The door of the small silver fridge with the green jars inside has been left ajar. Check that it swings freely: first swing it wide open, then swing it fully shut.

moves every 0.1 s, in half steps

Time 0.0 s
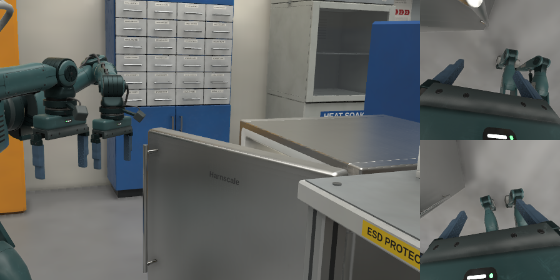C512 R420575513499600501448500415110e381528450 L432590587500600500447500415110e406530657

hold
R494500500 L499496492498500502500
R486500497 L496488480494500504500
R475500492 L489474457487500507500
R461500489 L483454431481502509500
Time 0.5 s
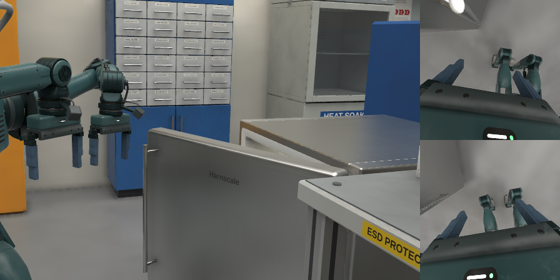C512 R415575512500600501448500415110e380528448 L430586580497600493447493415110e410533656

R453500486 L487446429481504507500
R453500486 L500448446486504503500e603632440
R453500488 L507448456490504499500e596606419
R453500486 L519446465496506496500e580554420
R447500484 L532444476501508490500e559508438
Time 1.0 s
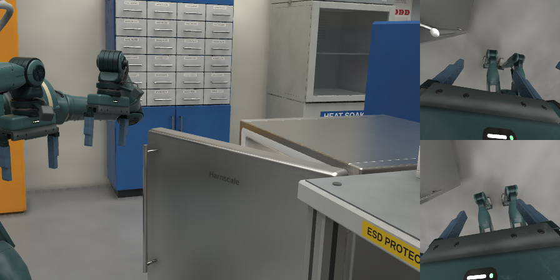C512 R403575509500600501448500415110e374528441 L432572567496599484444485419110e434559640

R445500486 L543444485503508486500e537470463
R441498486 L556446498505508484500e515444489
R441500484 L567450511507508483500
R441500484 L578456524510508479500
R445500486 L586464535514508477500
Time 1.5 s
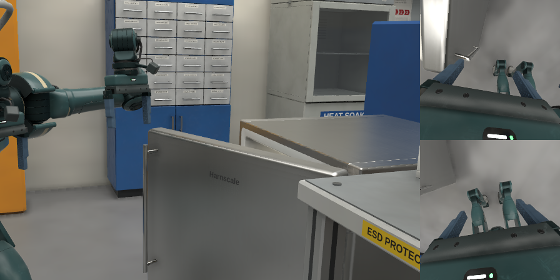C512 R387575504500600501448500415110e367527433 L450558569511599490436500423110e438547636

R457500489 L591474543514508479500
R469500492 L593482547513508481500
R482500495 L589494547513506483500
L577504544511506485500
L558512532509504489500
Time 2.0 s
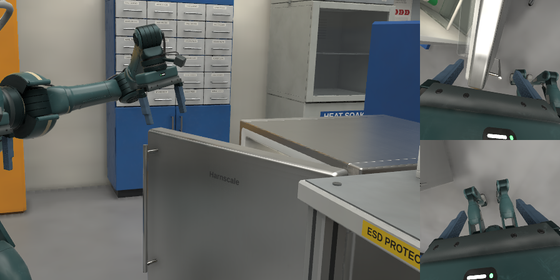C512 R381575503500600500448500415110e363527430 L473556581526597500433518428110e435541640

L537516521
L517514509
L506508502500500498500
hold
hold
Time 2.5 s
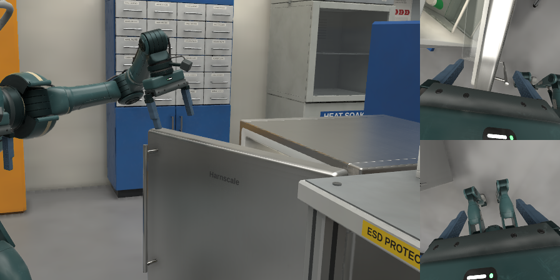C512 R381575503499600500448500415110e363527430 L476558583528596502433521429110e434543641

hold
L502514502504498502500
L504532504508498507500
L510562507511496513500
L512582507515494517500
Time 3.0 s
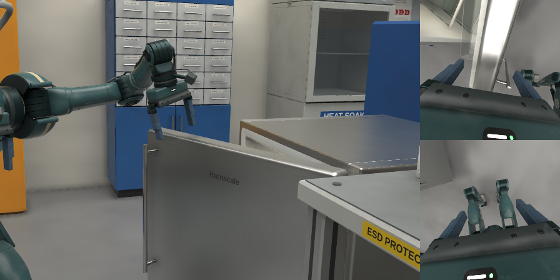C512 R381575503499600500448500415110e363527430 L478568584521597509433521428110e434544640

L500574496515494515500
L485552483509494511500e511498485
L470526468504490506500e513492483
L461508453498486504500
L451504438494484504500
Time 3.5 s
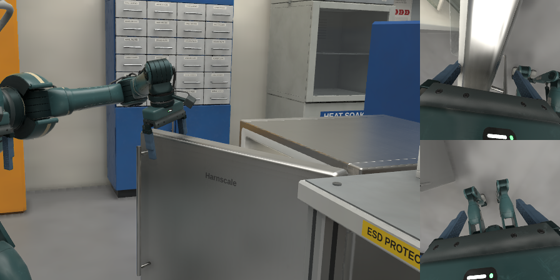C512 R381575503500600500448500415110e363527430 L471578576512598515439519423110e438544636

L445502430494480504500
L444500420492478505500
L444500412492478505500
L447502406490476505500
L449502402490474505500e531484434
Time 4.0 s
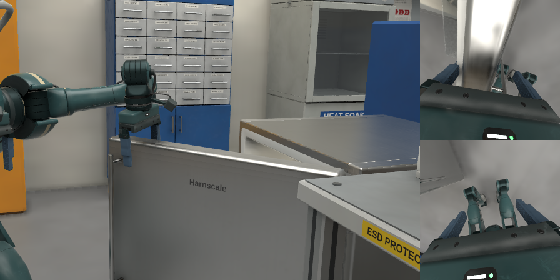C512 R381575503499600500448500415110e363527430 L456578553505600508456510411110e447543622

L455502400488474505500e530488426
L460500397488476503500e528492424
L466502395486476503500e522490419
L470502393486474503500
L476502394486474501500
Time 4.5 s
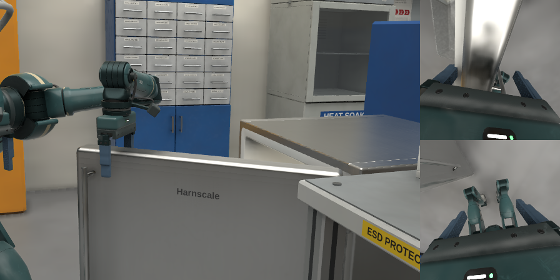C512 R381575503499600500448500415110e363527431 L447578526500600497478497402110e453540601

L480502392486474501500
L484502390484474501500
L490502391484474499500
L496502391484474497500
L502502390484474497500e490492423
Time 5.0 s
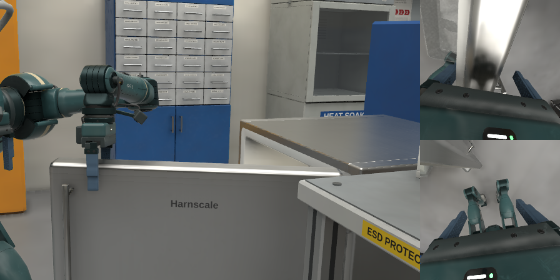C512 R381575503499600500448500415110e363527431 L444579496503599484502484401110e454539579

L506502390484474497500
L512502391482474495500
L518504393484472495500
L522502395484472493500
L528502396484474493500
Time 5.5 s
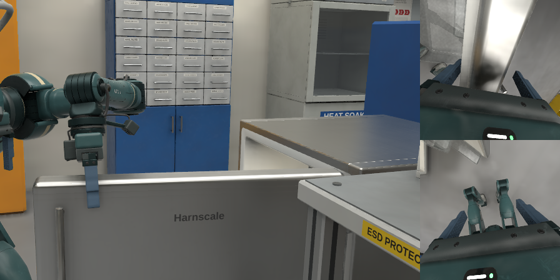C512 R381575503499600500448500415110e363527431 L448579467513595472525470408110e448539557

L534502396483474491500
L540502397483472491500
L541502403485472491500e444496418
L541502413487474491500
L540500425489478491500
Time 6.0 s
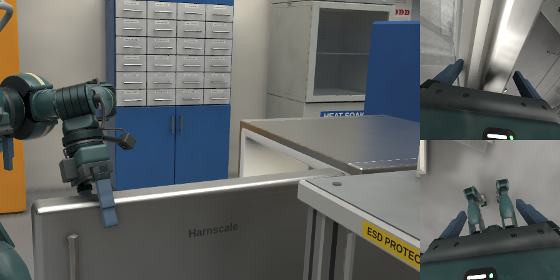C512 R381575503499600500448500415110e363527431 L459579441528589465544456422110e434539536

L530502448493486491500
L518502469494492494500
L511500487
L504500496498498500500
hold
